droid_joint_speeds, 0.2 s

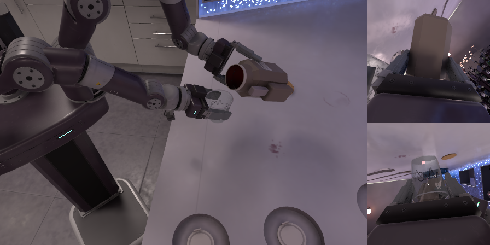R joints -70 63 11 58 3 -14 -2, 317 494 136, 32 82 -47, -93 37 1, 77. L joints 78 31 15 120 -61 -66 -54, 324 587 212, 89 36 -29, 11 46 88, 92. Torso joints 838. Camera 693 122 683, -55 34 -76, 59 81 -6

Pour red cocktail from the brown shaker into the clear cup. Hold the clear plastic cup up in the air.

[0.00, 0.00, 0.00, 0.00, 0.00, 0.00, 0.00, 0.23, 0.03, 0.05, 0.15, -0.02, 0.05, -0.38, -0.60, 0.13, 0.000]
